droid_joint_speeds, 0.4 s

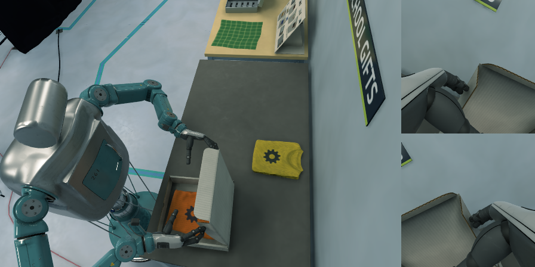R joints 51 60 -60 121 13 -31 132, 532 -139 302, 35 87 -36, 93 -35 4, 96, tips 15 -12 123, 21 109 123, 4 106 126. L joints 38 49 -45 125 12 -43 122, 526 113 304, 40 -84 -36, -91 -41 -5, 96, tips 15 12 123, 21 -100 125, 4 -107 125. Torso joints 364. Base. Camera 755 -371 1230, -23 53 -82, 97 22 -13

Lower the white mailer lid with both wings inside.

[-0.13, 0.04, 0.05, 0.09, -0.22, 0.01, 0.15, 0.00, 0.000, 0.000, 0.000, 0.000, 0.000, 0.000, 0.000, 0.000, 0.000, -0.12, 0.02, 0.04, 0.07, -0.14, 0.03, 0.03, 0.00, 0.000, 0.000, 0.000, 0.001, 0.003, 0.002, 0.000, 0.000, 0.000, -0.002, 0.000, 0.000, 0.000]
